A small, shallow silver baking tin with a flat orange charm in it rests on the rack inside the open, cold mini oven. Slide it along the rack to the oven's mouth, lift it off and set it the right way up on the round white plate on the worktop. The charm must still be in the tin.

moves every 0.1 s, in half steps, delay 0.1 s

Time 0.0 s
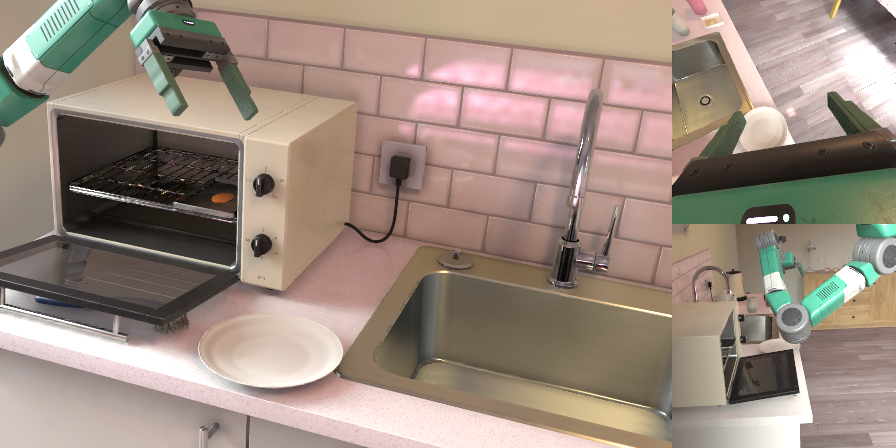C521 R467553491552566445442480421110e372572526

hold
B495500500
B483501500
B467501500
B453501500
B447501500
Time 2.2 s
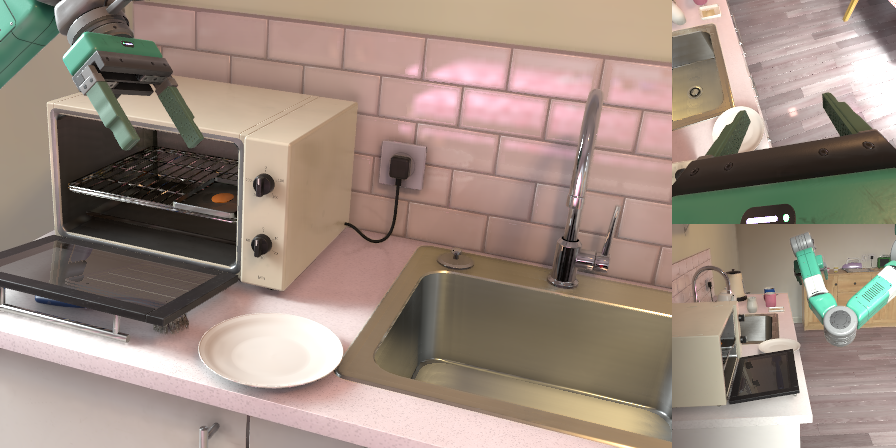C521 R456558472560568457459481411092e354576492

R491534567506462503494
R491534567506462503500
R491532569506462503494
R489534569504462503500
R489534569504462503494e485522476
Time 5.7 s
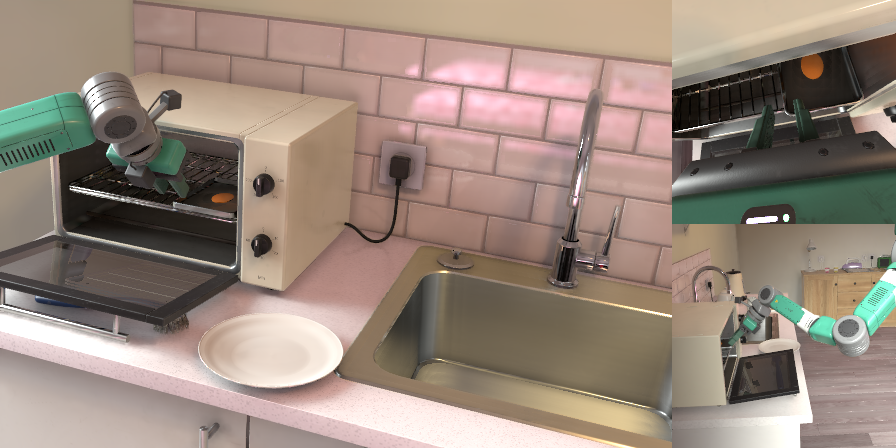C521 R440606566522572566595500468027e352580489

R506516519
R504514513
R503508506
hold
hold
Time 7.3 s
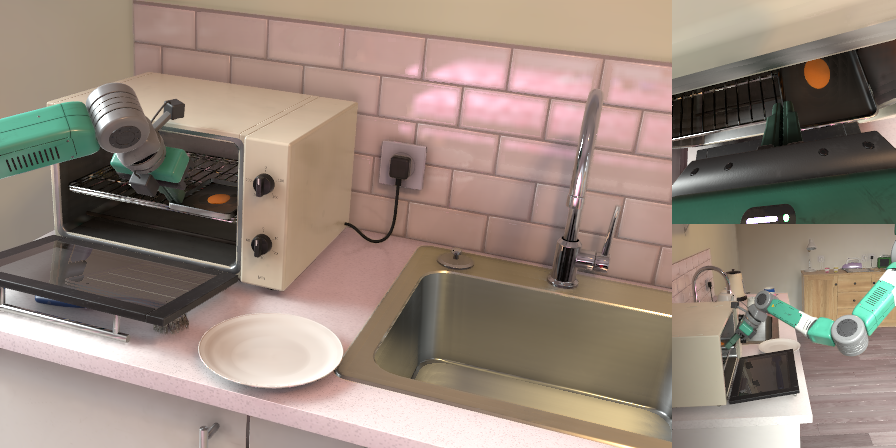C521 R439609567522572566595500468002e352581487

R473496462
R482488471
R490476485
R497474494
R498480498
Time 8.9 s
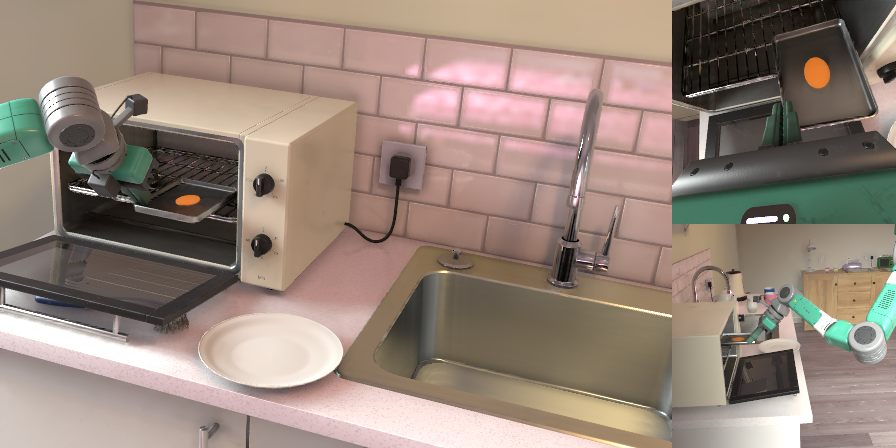C521 R430603547522572566595500468002e338584480

R466500395e430438513
R470502395e439412532
R482506397e466390556
R521514416e528400578
R569522437e590440583
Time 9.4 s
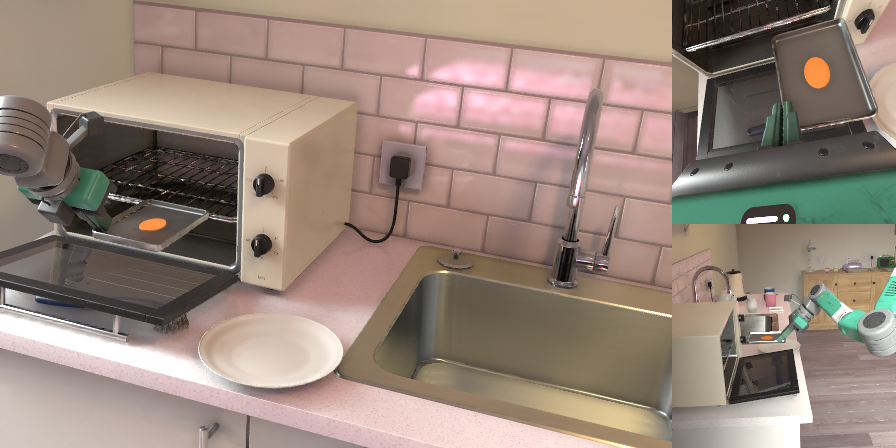C521 R422604520522571567595500468002e323566485

R597524450e624478569
R599526451e629498549
R597528450e634490540
R599528451e643472535
R599526453e648456528
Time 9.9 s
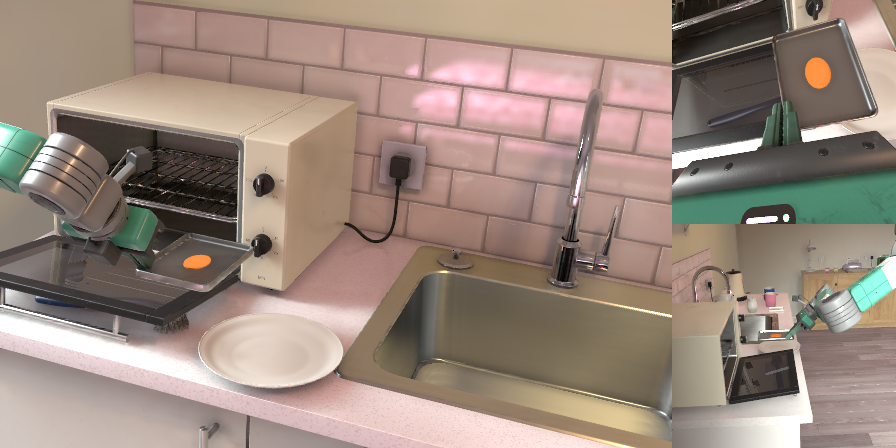C521 R444611505522572566595500469002e352559501

R595530454e644454513
R586540459e633458500
R571550465e616464489
R541556479e575488486
R515556492e530514488
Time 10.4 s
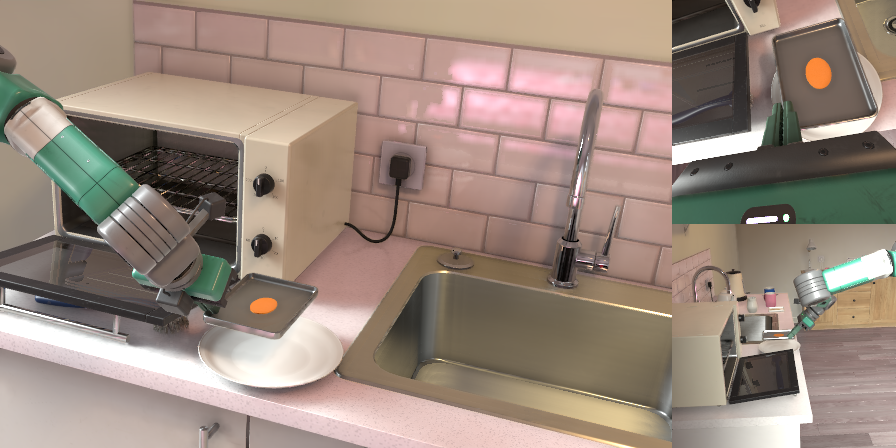C521 R467621495522572566595501469002e389548503

R500548500
R500534498
R498522500
R498518500
R500510500
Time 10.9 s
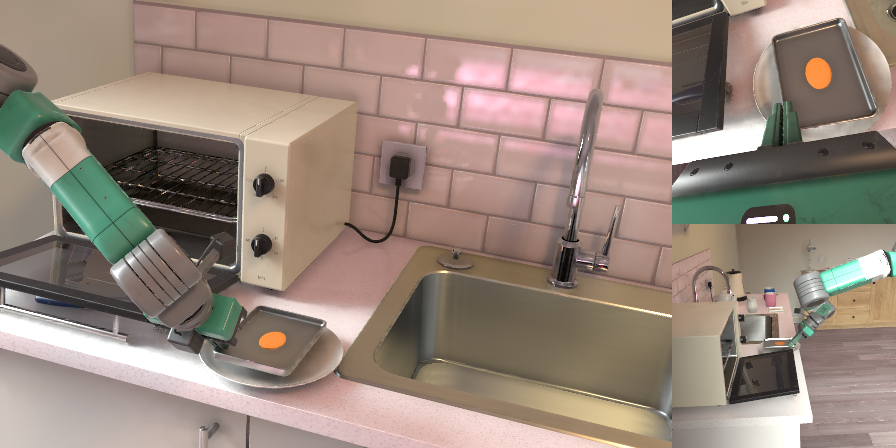C521 R469632493522572566595500468002e394552501

hold
hold
R500500500
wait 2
R500502500
R500502500500500500518
R500502500
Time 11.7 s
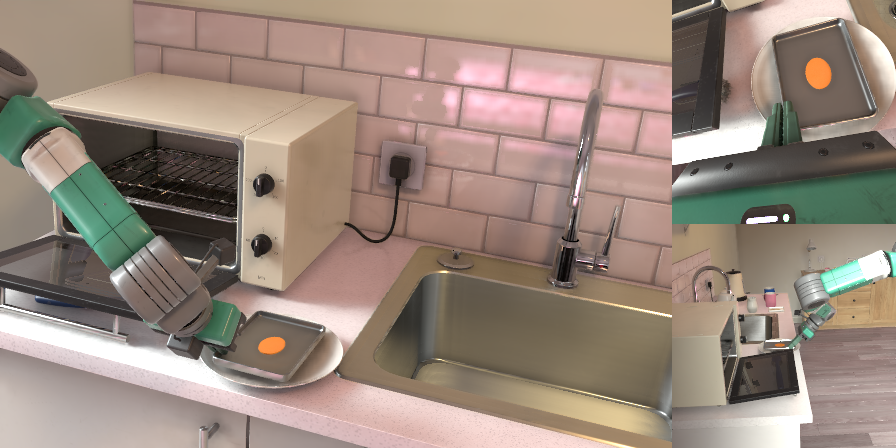C521 R469634493522572566595500468002e394553501

hold
hold
R500496498
R499490496
R495478489498500500506
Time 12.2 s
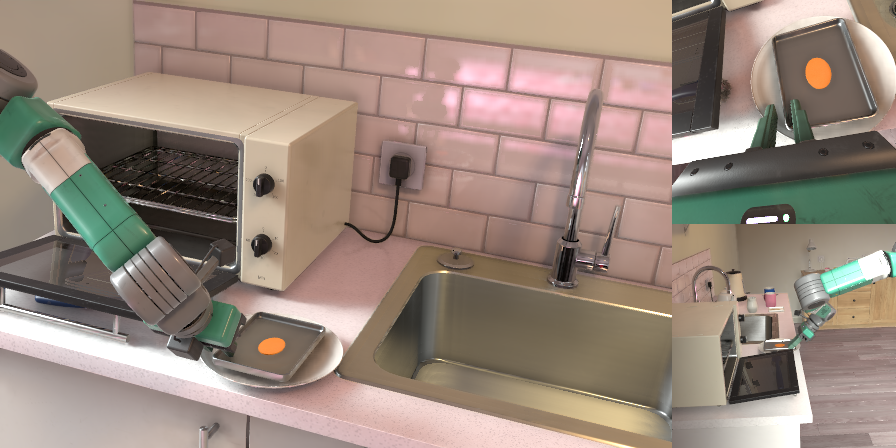C521 R469633493522572566595500468020e394553501

R492464481496500499500
R490448472492500503526
R488438466481500508500
R488436466477500509518e484464514
R490444468477500507500
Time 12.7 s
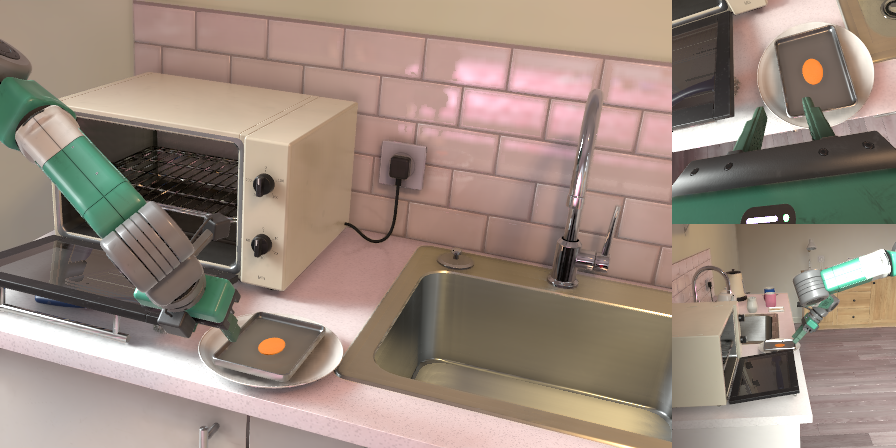C521 R467621487520579559595500468059e390547503

R493456475483500506505
R494470481487500504500
R497484492494500503500
R499494496
hold
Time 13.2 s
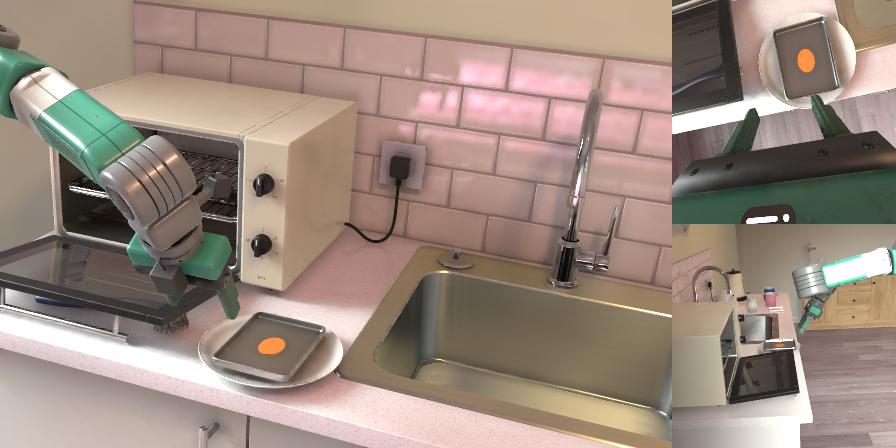C521 R465612482517586549595500468070e388544505

R500500500
hold
hold
hold
hold
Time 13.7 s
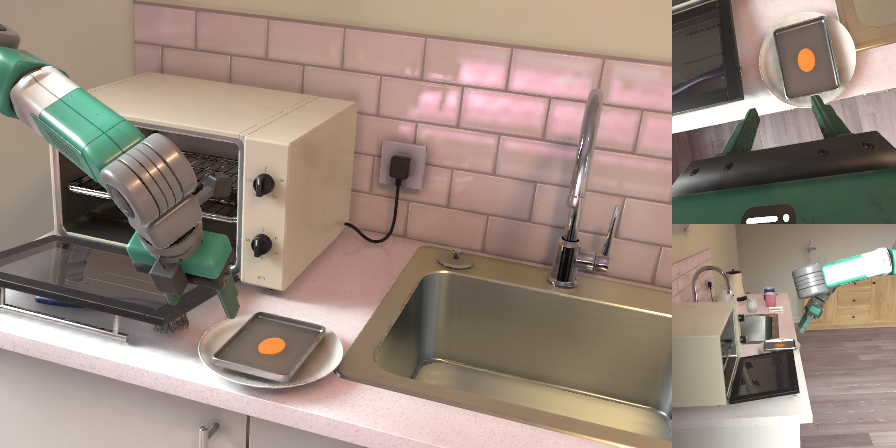C521 R465612482517586549595500468070e388544505

hold
hold
hold
hold
hold
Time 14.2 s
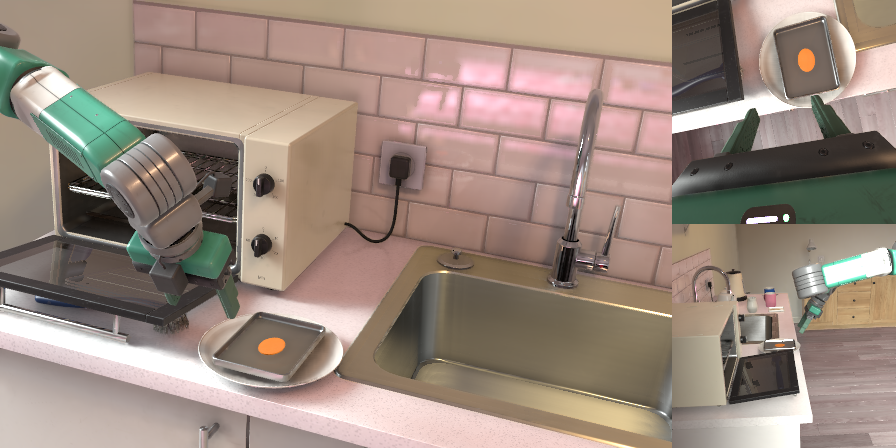C521 R465612482517586549595500468070e389544505

done
